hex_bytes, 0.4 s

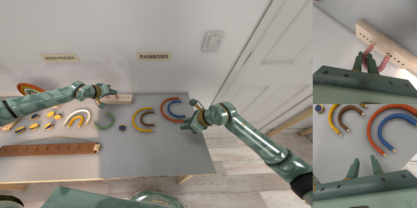R 147 480 288, -43 85 29, 56 0 83, 34. L -271 441 499, 34 64 69, -89 46 1, 15. Base. Camera 552, 0 74 67, 100 0 0

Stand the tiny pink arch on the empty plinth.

800800800800800800B1A7D581582F7FC7EE7FCFFF800800800
